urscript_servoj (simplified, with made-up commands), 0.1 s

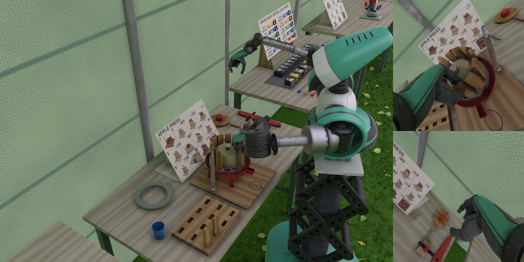R joints 40 86 -24 89 80 -67 10, 491 -535 392, 0 0 -100, 99 -14 0, 27, tips 16 18 124, 15 77 125, 6 43 74, -10 40 66, -21 39 59. L joints 93 21 -113 114 40 -64 92, 402 -60 195, 1 -1 -100, -93 36 -1, 9, tips 15 -33 124, 24 -57 126, 6 -58 125, -10 -43 56, -22 -41 51. Torso joints 330. Base. Camera 257 1374 1309, 21 -80 -57, -97 -22 -4
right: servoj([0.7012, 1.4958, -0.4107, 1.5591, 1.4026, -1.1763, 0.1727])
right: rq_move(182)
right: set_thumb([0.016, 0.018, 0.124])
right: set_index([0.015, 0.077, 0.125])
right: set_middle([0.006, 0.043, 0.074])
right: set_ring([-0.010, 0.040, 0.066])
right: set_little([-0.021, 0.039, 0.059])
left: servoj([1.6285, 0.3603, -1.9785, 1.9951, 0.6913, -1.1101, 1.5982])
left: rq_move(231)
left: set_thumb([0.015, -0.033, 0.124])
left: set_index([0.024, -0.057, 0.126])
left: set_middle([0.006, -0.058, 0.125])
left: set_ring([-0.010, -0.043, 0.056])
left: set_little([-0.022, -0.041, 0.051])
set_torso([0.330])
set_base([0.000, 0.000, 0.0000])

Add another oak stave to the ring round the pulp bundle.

right: rq_move(183)
left: servoj([1.6122, 0.3555, -1.9860, 1.9836, 0.6720, -1.1049, 1.6045])
left: rq_move(255)
left: set_thumb([0.017, -0.048, 0.119])
left: set_index([0.022, -0.049, 0.123])
left: set_middle([0.006, -0.051, 0.122])
left: set_ring([-0.011, -0.043, 0.056])
left: set_little([-0.021, -0.041, 0.051])
set_base([0.000, 0.000, 0.0002])
